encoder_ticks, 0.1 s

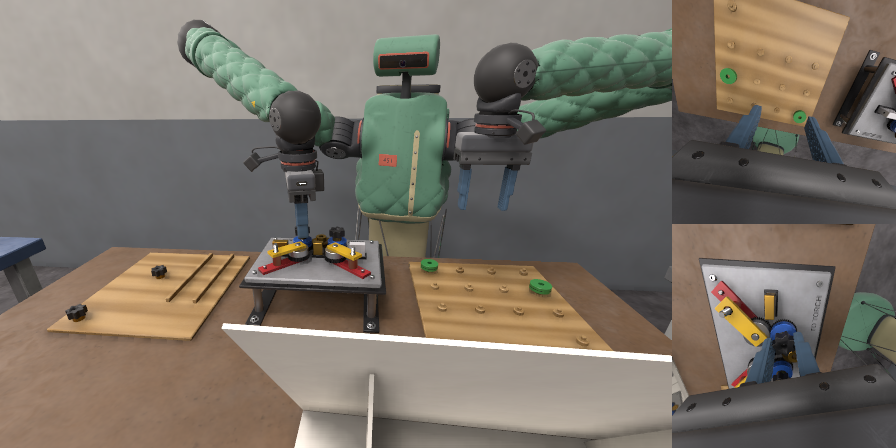R joints 131 34 -130 106 120 -70 120, 750 -160 128, -1 0 -100, -91 -41 1, 27. L joints 123 44 -110 110 -68 86 69, 707 172 189, 0 0 -100, 14 -99 0, 60. Torso joints 532. Camera 1300 44 376, -90 -22 -38, -23 97 -1
3537,2440,566,3250,3411,1251,3409,27,3445,2547,796,3300,1279,3022,2837,60,532

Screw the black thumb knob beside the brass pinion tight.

3573,2408,512,3246,3451,1275,3708,0,3445,2546,796,3300,1279,3023,2837,60,530
